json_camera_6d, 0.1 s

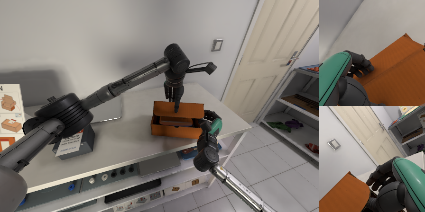R 194 37 523, -22 -43 88, 96 -28 10, 19, tips 15 30 124, 21 65 126, 5 62 125, -12 62 122, -28 62 110. L 73 -5 497, 0 88 47, -11 47 -88, 69, tips 15 -5 124, 21 -88 126, 4 -89 126, -12 -89 122, -27 -91 108. Base. Head 9 33. Camera 1369, -1 -80 -60
{"right": {"position": [0.194, 0.037, 0.523], "rotation": [-0.198, -0.860, -0.470, 0.956, -0.275, 0.101], "gripper": 0.019, "thumb": [0.015, 0.030, 0.124], "index": [0.021, 0.065, 0.126], "middle": [0.005, 0.062, 0.125], "ring": [-0.012, 0.062, 0.122], "little": [-0.028, 0.062, 0.110]}, "left": {"position": [0.073, -0.005, 0.497], "rotation": [0.993, 0.056, -0.100, -0.114, 0.465, -0.878], "gripper": 0.069, "thumb": [0.015, -0.005, 0.124], "index": [0.021, -0.088, 0.126], "middle": [0.004, -0.089, 0.126], "ring": [-0.012, -0.089, 0.122], "little": [-0.027, -0.091, 0.108]}, "base": [0.000, 0.000, 0.000], "head": [0.150, 0.579]}

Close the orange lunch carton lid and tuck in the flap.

{"right": {"position": [0.197, 0.042, 0.512], "rotation": [-0.200, -0.860, -0.470, 0.954, -0.280, 0.108], "gripper": 0.022, "thumb": [0.015, 0.026, 0.124], "index": [0.021, 0.067, 0.125], "middle": [0.004, 0.067, 0.125], "ring": [-0.013, 0.068, 0.122], "little": [-0.028, 0.069, 0.110]}, "left": {"position": [0.073, -0.004, 0.497], "rotation": [0.993, 0.056, -0.101, -0.116, 0.459, -0.881], "gripper": 0.067, "thumb": [0.015, -0.006, 0.124], "index": [0.021, -0.088, 0.125], "middle": [0.005, -0.087, 0.126], "ring": [-0.012, -0.089, 0.122], "little": [-0.027, -0.090, 0.109]}, "base": [0.000, 0.000, 0.000], "head": [0.150, 0.579]}
